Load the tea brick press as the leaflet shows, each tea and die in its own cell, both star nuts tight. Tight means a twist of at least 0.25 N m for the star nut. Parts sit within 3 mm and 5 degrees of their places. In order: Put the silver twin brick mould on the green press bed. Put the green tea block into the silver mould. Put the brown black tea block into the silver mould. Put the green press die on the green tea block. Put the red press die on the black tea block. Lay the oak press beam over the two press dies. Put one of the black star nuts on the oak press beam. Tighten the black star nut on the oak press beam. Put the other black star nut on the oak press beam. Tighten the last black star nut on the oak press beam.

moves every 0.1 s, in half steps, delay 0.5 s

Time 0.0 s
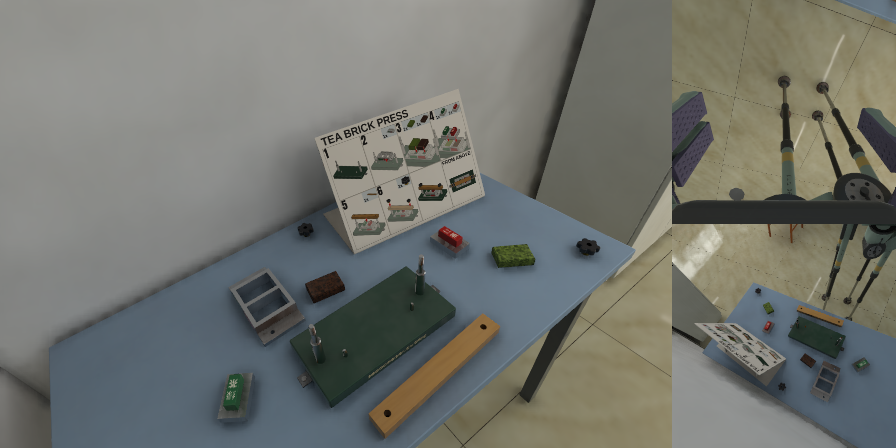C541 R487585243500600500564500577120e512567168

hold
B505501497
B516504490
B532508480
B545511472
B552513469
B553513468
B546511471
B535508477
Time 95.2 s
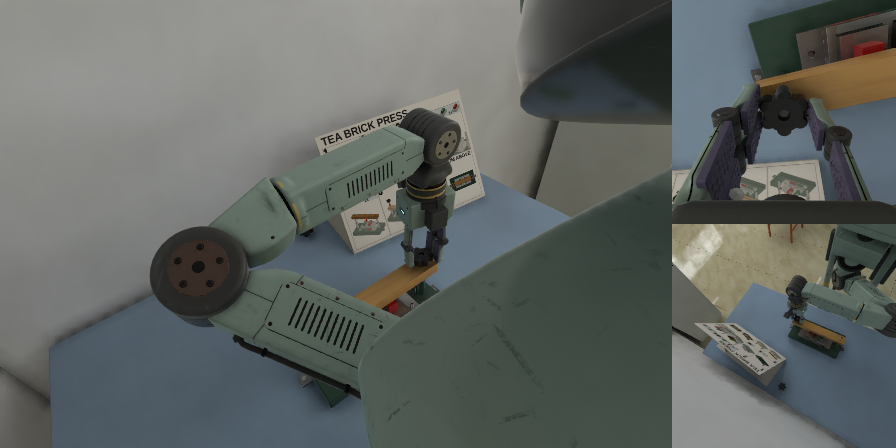C541 R528628373500600500404500472040e457573317

R504500501499602498500e500498500
R504500501499602498500e500498500
R504500501499604498500e502506506
R504500499499602498500e504504505
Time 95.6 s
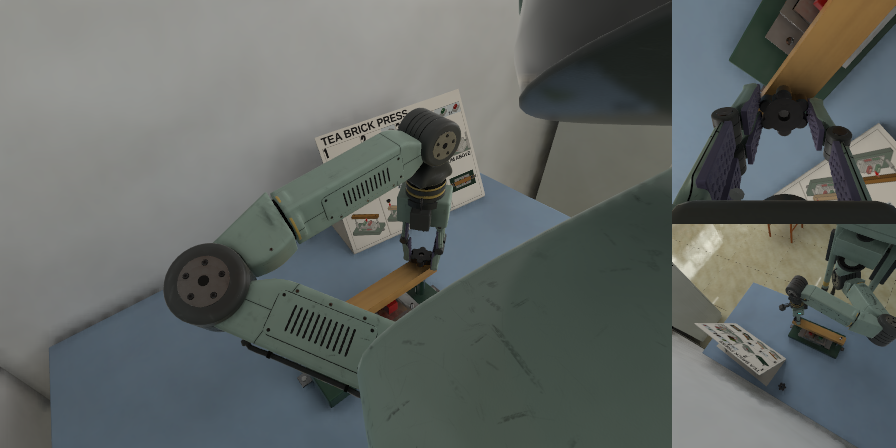C541 R528628373499600500410500543040e455583322

R504500499498602501500e500496500
R504500499498602501500e501500504
R504500499497602499500e501502504
R504500499497600499500e502504508
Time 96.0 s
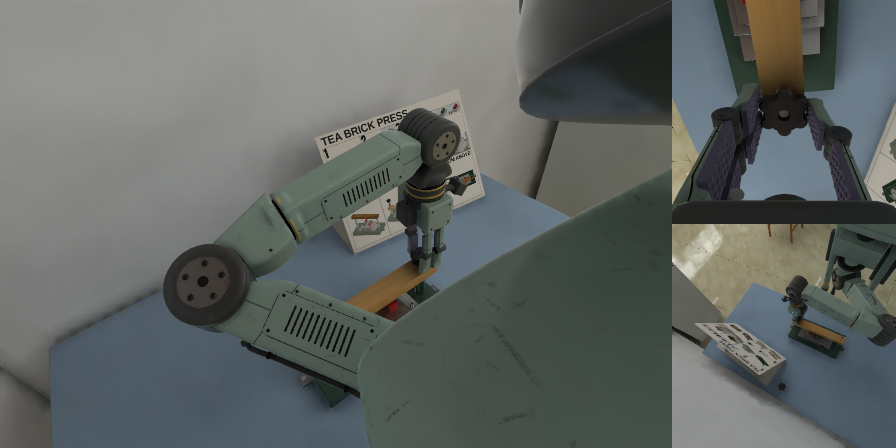C541 R528628373500600500462500593040e455582322

R504500499498598501500e499492498
R504500499498588501500e501496502
R503500497498574501500
R503500497498558501500e503494503
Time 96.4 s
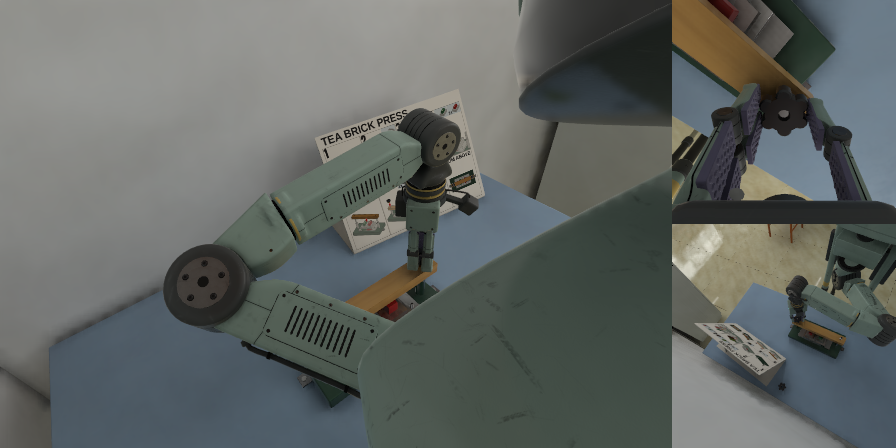C541 R528628373499600500535500594040e455583322

R503500497498548501500e503482495
R503500497500536500500
R503500497500526500500
R503500497498516501500
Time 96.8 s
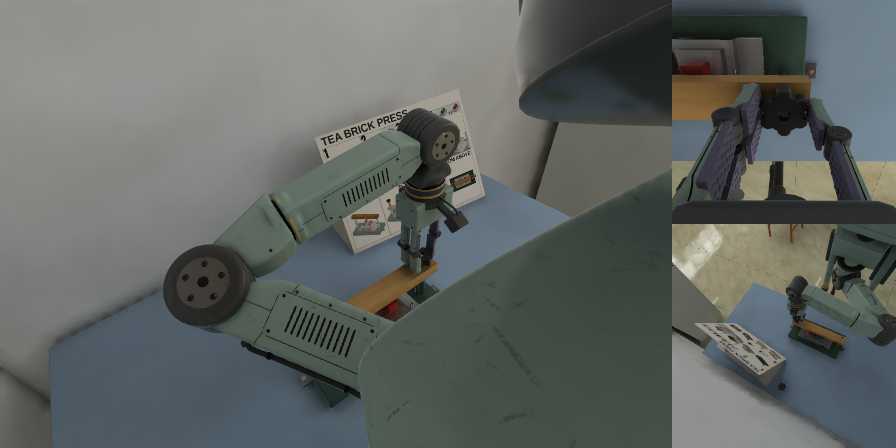C541 R528628373500600500587500549040e455583322

hold
R503500497500506500500
hold
R500500500500500500500
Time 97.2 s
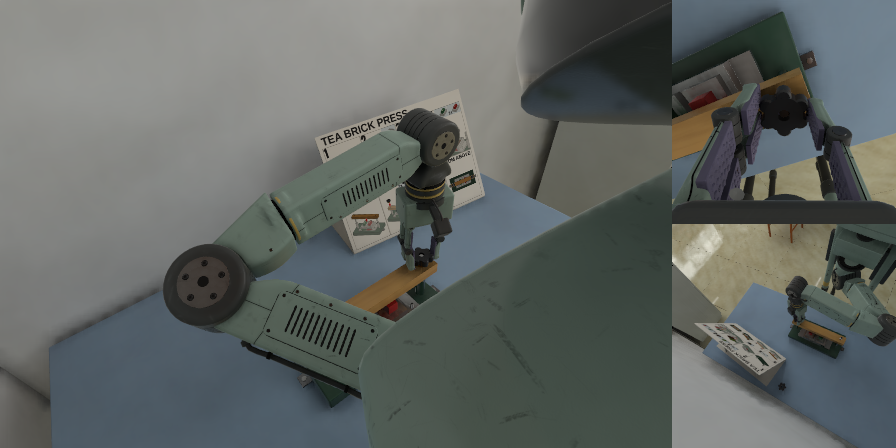C541 R528628373500600500599500517040e455583322

hold
hold
hold
R500500500500500500514
hold
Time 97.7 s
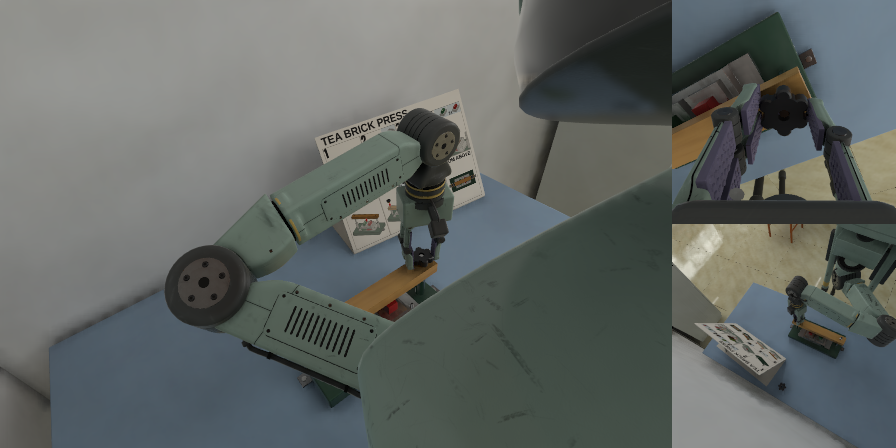C541 R528628373500600500599500512040e455583322

hold
hold
hold
hold
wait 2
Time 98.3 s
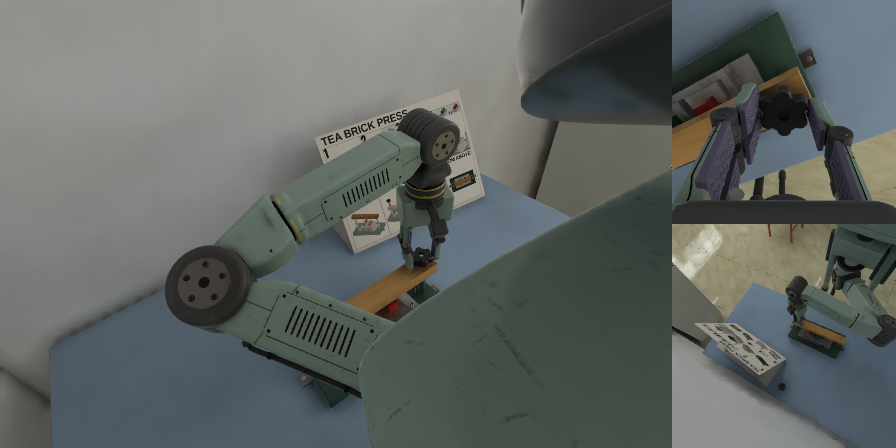C541 R528628373500600500599500512045e455583322

R501482497500504500500
R498464501498504501507
R478450517498500501500e505478494
R454448539500496500500e507456475
R431462553500494500500e504464472
R421484556500494500500e497494484
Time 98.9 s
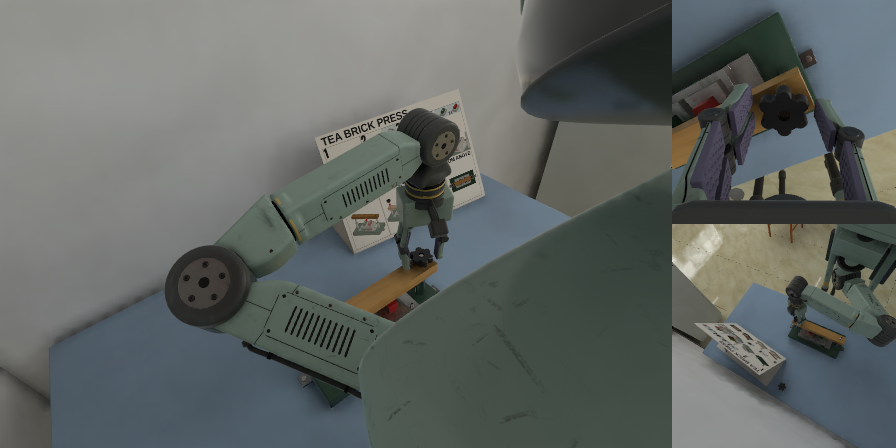C541 R528628373500600500599500512054e455583322

R417504557
R417516555501496502500
R415524556501494502500e493518498
R418530553503494501500e500496492
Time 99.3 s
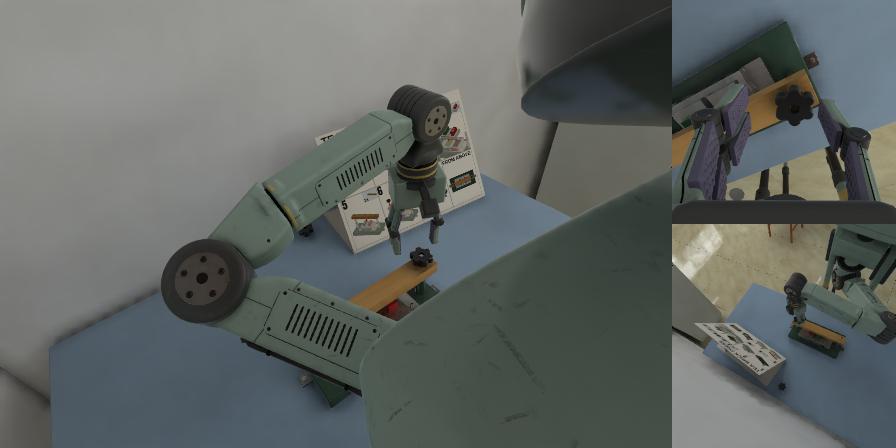C541 R523618377500600500599500511061e456578320

R420536552503494501500e501494496
R420538554503494501500e500508508
R423540557501494502500
R426544559501494502500
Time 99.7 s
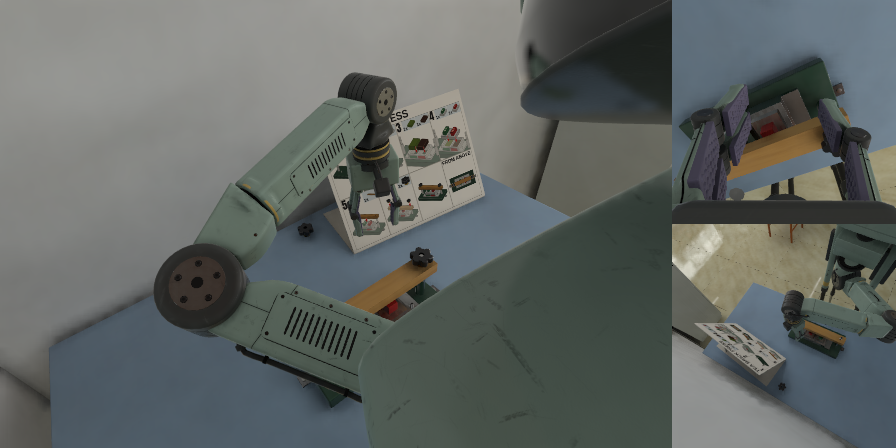C541 R505617389500600499599500515061e455579318

R431544561503494501500
R437546566503494501500
R440548571
R452550574501496502500
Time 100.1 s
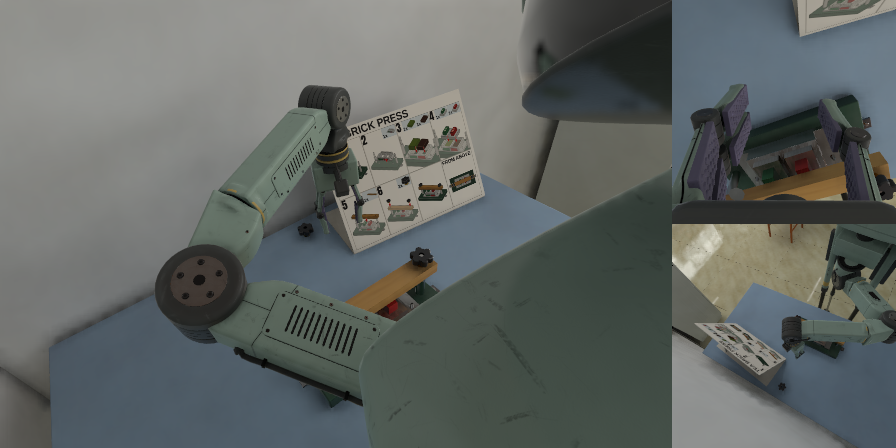C541 R488624400501600499598499519061e454580318

R465546576501494502500
R477542574503494503500
R490532555
R500520534
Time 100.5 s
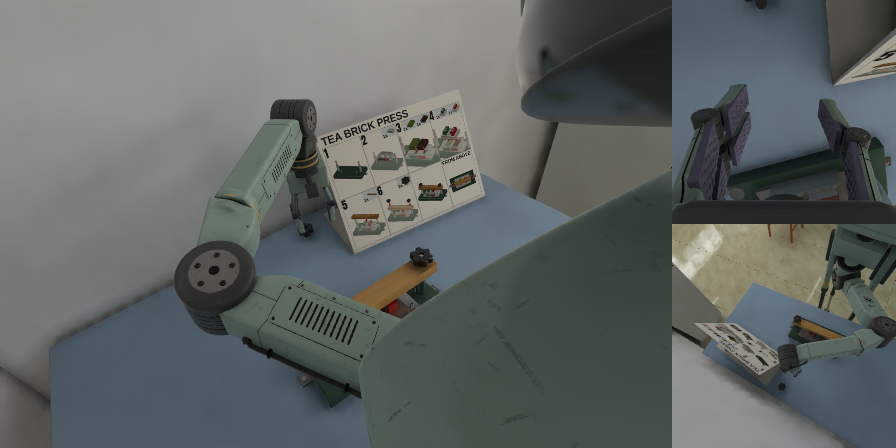C541 R473633414501600499597499524061e455586326

R503510516
hold
hold
hold
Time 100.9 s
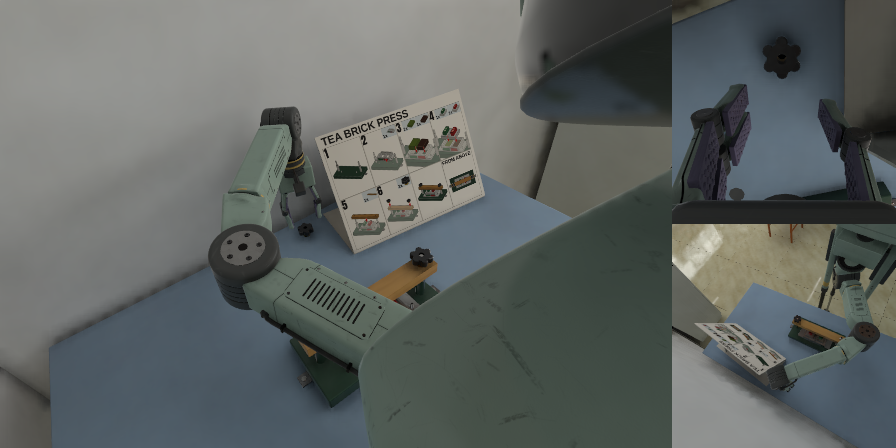C541 R464643429501600499596499527061e461591340

R495508504500498500500
R492520507
R490534507500498500500
R492542507500498500500
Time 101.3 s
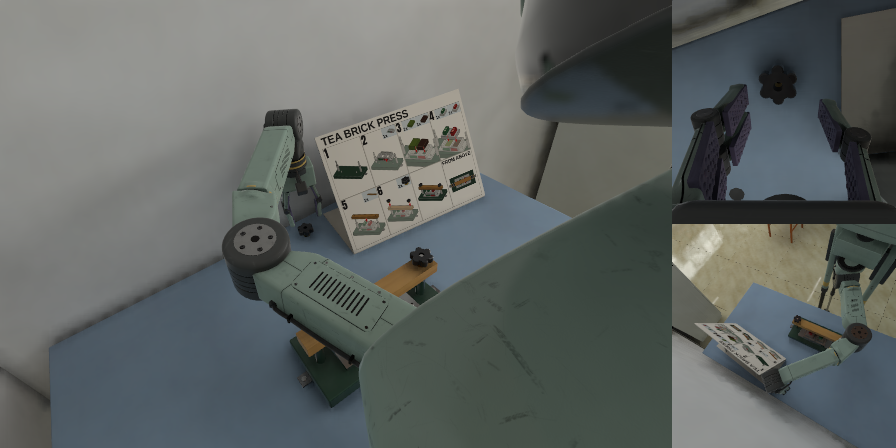C541 R464646434500600500596500527061e462593343

R495542504
R500534500500500500466
R500522500
R500514500
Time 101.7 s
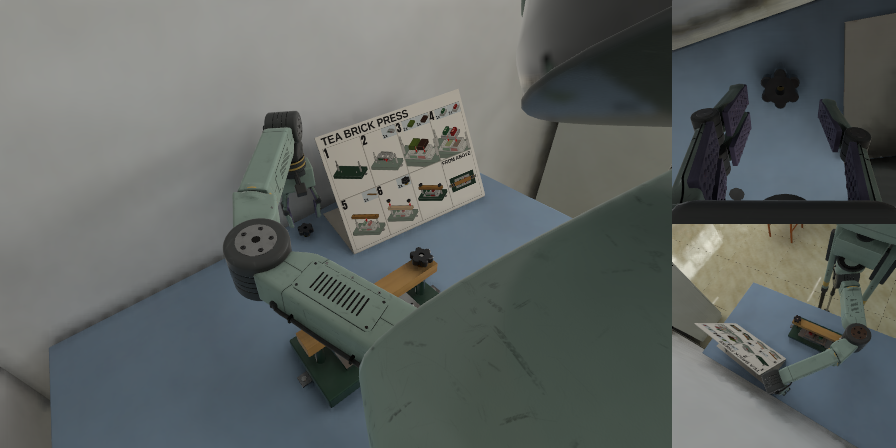C541 R463648434500600500596500528061e463594344

R500506500
hold
R500500500
hold
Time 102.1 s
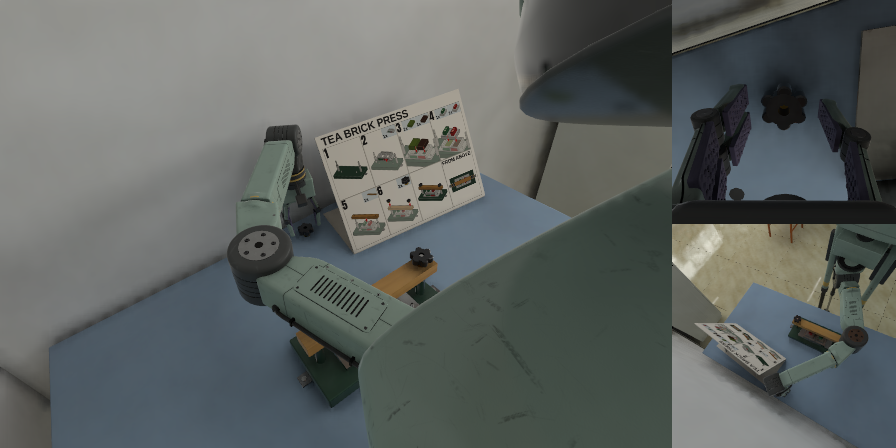C541 R462656435500600500596500529060e462598345

hold
R501484497500494500500
R501468491500484500500
R502458479500464500500
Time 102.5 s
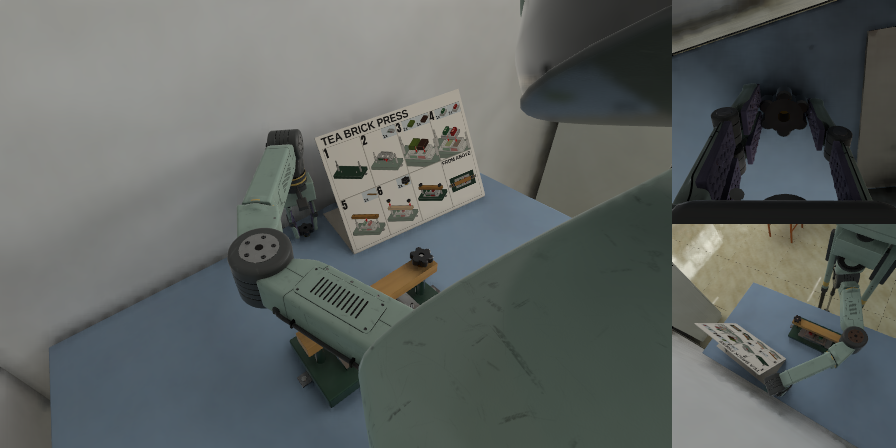C541 R462658435500600500596500529040e462599345

R503458468500442500500
R505460461500432500500
R505464456499428498500
R505466456499428498500
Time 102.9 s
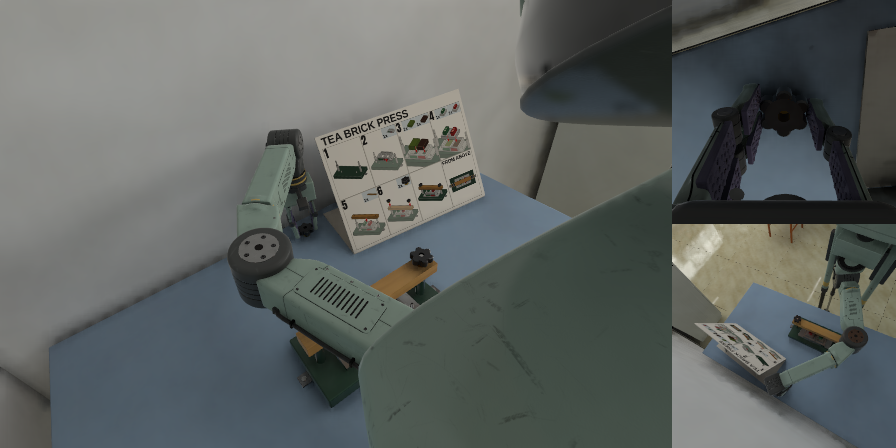C541 R462657435500600500595500531040e462598344

R505470456499428498500
R507472454500428500500
R507474454500428500500
R507476454499430498500
